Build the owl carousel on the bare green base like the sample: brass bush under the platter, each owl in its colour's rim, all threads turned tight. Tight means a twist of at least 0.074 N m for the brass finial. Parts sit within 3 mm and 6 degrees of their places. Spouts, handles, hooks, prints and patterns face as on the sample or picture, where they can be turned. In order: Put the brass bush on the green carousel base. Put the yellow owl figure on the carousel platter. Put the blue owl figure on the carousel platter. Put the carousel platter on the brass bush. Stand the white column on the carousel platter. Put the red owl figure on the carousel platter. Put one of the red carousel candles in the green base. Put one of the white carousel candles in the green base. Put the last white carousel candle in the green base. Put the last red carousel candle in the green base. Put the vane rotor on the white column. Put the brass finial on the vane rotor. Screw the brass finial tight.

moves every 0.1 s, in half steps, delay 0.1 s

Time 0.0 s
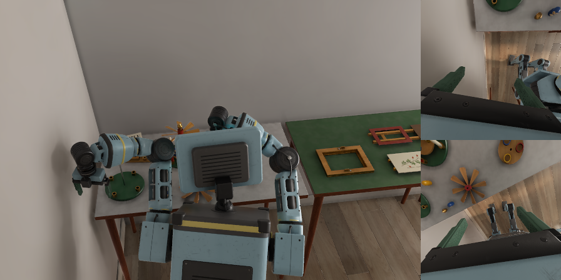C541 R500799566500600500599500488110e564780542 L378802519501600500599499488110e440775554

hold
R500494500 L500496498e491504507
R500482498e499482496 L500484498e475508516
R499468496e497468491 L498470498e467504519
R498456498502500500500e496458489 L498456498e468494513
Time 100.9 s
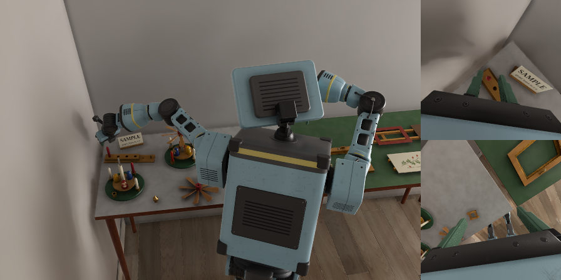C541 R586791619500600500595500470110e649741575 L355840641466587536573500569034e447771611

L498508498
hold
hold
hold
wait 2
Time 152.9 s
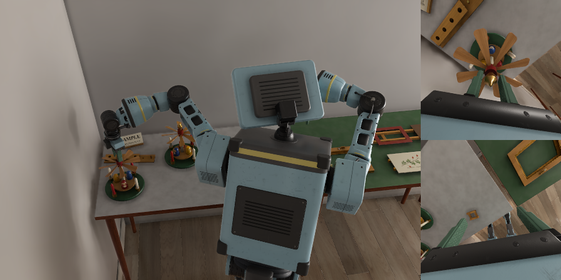C541 R586791619500600500595500470110e649740575 L385820590500600500559500420028e457756615

hold
L500500500500502500500
L500502500500522500496
L500502500500546500500
L500504500500574500500
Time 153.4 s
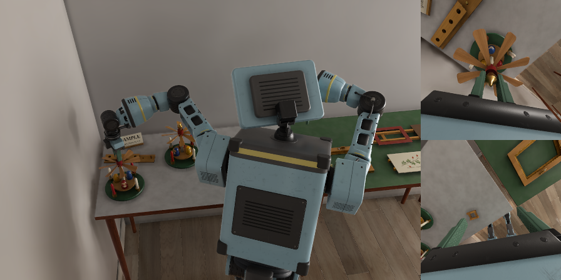C541 R586791619500600500595500470110e649740575 L385820591500600500550500413024e457755614

L500504500498594500500
L500504500498586500500
L500504500498566500500
L500504502498536500500
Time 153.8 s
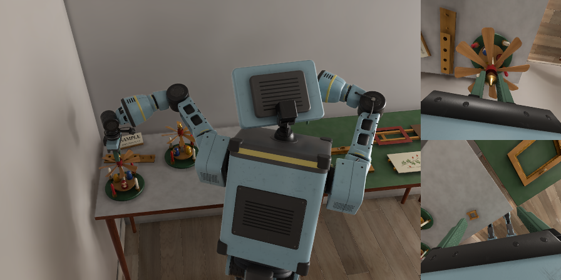C541 R586791619500600500595500470110e649740575 L385820591500600501491501400024e457752613

L500504500500512500500
hold
L500504500498500500500
hold
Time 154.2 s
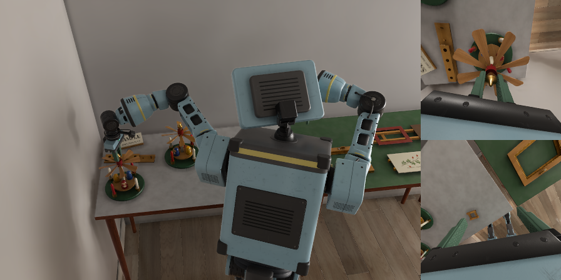C541 R586791619500600500595500470110e649740575 L385820590500600501480501402024e457752613

L500504502500502500500
L500504502498520500500
L500504502498544500500
L500504502500574500500
L500504502500594502500
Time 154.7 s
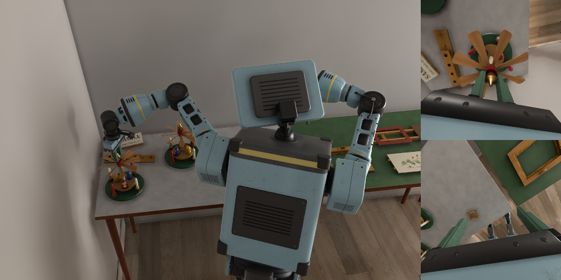C541 R586791619500600500595500470110e649740575 L385820590500600501458501409024e457750613

L500504502498586502500
L500504502498566500500
L500504502500538500500
hold
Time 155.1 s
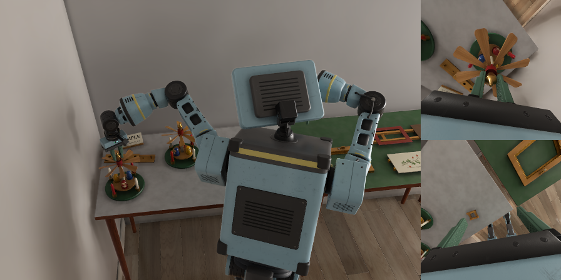C541 R586791619500600500595500470110e649740575 L385820590500600501416501446024e456747611

hold
L500504502500522502500
L500504502500550502500
L500504502500578500500e500478490
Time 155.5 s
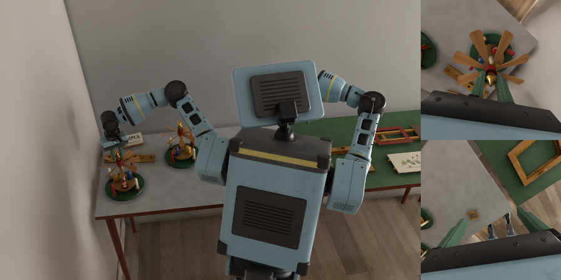C541 R586791619500600500595500470110e649740575 L385820590500600501409501459024e456746611

L502504502498594502500
L502504502500584502500
L502504502500562500500
L502504502500534500500
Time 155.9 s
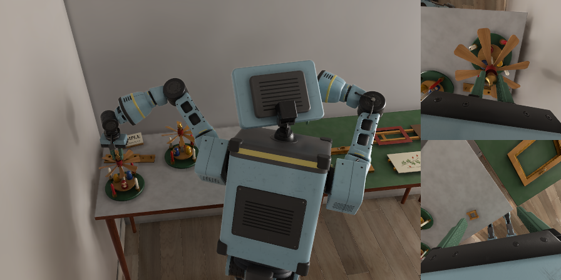C541 R586791619500600500595500470110e649741575 L385820590500600500402500518024e456741608

L502504502500512500500
hold
hold
L502504502500524500500
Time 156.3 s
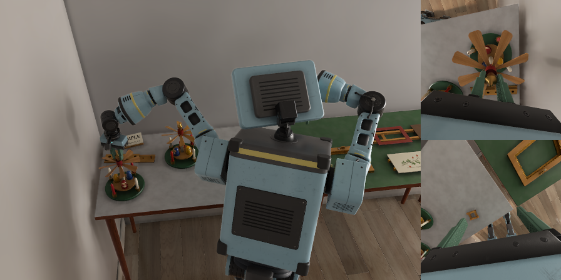C541 R586791619500600500595500470110e649741575 L385820590500600500404500528024e456741608

L502504502500550500500
L502504502500578500500
L502504500500594500500
L500504500500582500500
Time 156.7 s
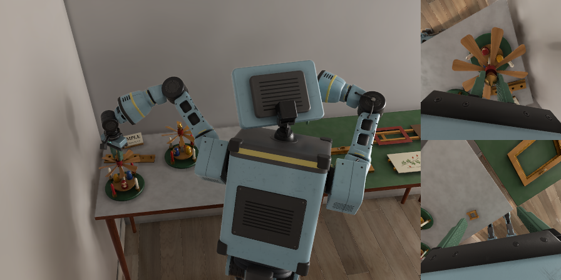C541 R586791619500600500595500470110e649741575 L385820591500600500424500565025e455737605

L500504500498556500500
L500504500498528500500
L502502500500512500500
hold
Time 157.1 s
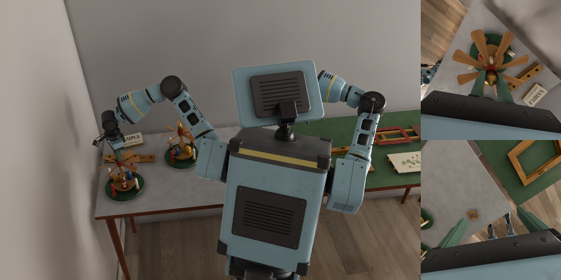C541 R586791619500600500595500470110e649741575 L385820591500600500448500586024e454735604

hold
L500502500500504500518
hold
L500502500500502500500
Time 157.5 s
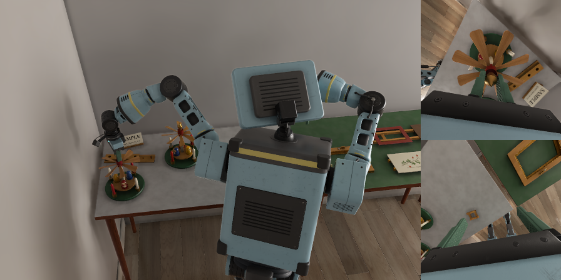C541 R586791619500600500595500470110e649741575 L385820591500600500450500586038e454735604

hold
L500498500
L500486500
L500470502
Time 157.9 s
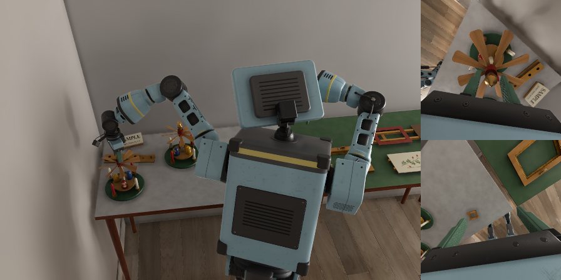C541 R586791619500600500595500470110e649741575 L385819591500600500450500587042e455735604

L497448506500496500500
L490430512500488500500
L474432530500472500500
L460446544500458500500
